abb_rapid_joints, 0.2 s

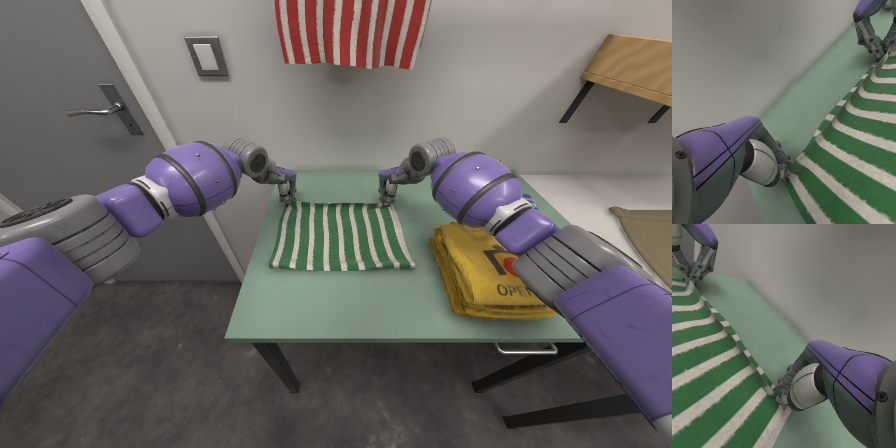R joints 92 24 -53 60 52 -59 6, 707 -148 825, 0 0 -100, 94 34 0, 0, tips 14 44 124, 22 50 126, 3 48 126, -12 47 122. L joints 103 27 -77 59 66 -50 13, 710 138 823, 0 0 -100, -94 34 0, 0, tips 13 -48 122, 22 -50 126, 4 -50 127, -13 -47 122. Torso joints 368. Base. Head 0 45. Camera 186 0 1249, 71 0 -71, 0 -100 0
T_ROB_R: MoveAbsJ [92.4,24.5,-53.1,60.2,52.2,-59.3,6.1], vmax, fine, tool0;
T_ROB_R: g_MoveTo 0.0;
T_ROB_R: Set_thumb [14.2,43.9,124.0];
T_ROB_R: Set_index [22.2,50.4,125.7];
T_ROB_R: Set_middle [2.9,48.4,126.0];
T_ROB_R: Set_ring [-12.2,47.2,121.9];
T_ROB_L: MoveAbsJ [103.1,27.0,-76.8,58.5,66.1,-49.6,13.3], vmax, fine, tool0;
T_ROB_L: g_MoveTo 0.0;
T_ROB_L: Set_thumb [13.4,-48.2,122.1];
T_ROB_L: Set_index [22.4,-50.4,125.7];
T_ROB_L: Set_middle [4.4,-49.8,126.8];
T_ROB_L: Set_ring [-12.9,-47.0,121.7];
Set_torso [367.6];
Set_base [0.0,0.0,0.0];
Set_head [-0.1,44.9];

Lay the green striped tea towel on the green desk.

T_ROB_R: MoveAbsJ [92.7,24.0,-52.9,58.1,52.8,-58.4,4.4], vmax, fine, tool0;
T_ROB_R: Set_thumb [19.8,77.4,105.0];
T_ROB_R: Set_index [18.4,29.0,115.0];
T_ROB_R: Set_middle [5.4,36.3,118.8];
T_ROB_R: Set_ring [-12.2,47.9,121.9];
T_ROB_L: MoveAbsJ [102.8,26.9,-76.9,58.8,65.5,-49.6,14.0], vmax, fine, tool0;
T_ROB_L: Set_thumb [18.9,-76.0,106.3];
T_ROB_L: Set_index [18.2,-27.2,114.2];
T_ROB_L: Set_middle [5.6,-36.6,118.7];
T_ROB_L: Set_ring [-12.9,-47.2,121.7];
Set_base [-0.1,-0.2,0.0];
